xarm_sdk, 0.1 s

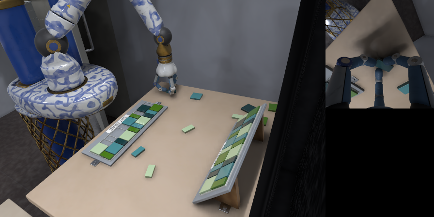R 353 287 6, -1 1 -100, 92 39 0, 20, tips 0 -17 131, 17 8 132, -17 7 133. Base. Camera 865 -470 523, -50 67 -55, 84 53 -12
arm.set_servo_cartesian([353.4, 287.1, 6.4, -179.9, -0.5, 112.8])
arm.set_gripper_position(118)
arm.move_thumb(0.0, -16.7, 130.8)
arm.move_index(16.9, 7.7, 132.4)
arm.move_middle(-16.8, 7.3, 132.6)
base.move(0.0, 0.0, 0.0)

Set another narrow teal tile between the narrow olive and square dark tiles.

arm.set_servo_cartesian([352.1, 276.0, 17.6, -179.7, -0.7, 111.6])
arm.set_gripper_position(31)
arm.move_thumb(0.0, -15.5, 130.1)
arm.move_index(11.2, 6.8, 129.1)
arm.move_middle(-11.0, 6.2, 129.2)
base.move(0.1, -0.1, 0.0)
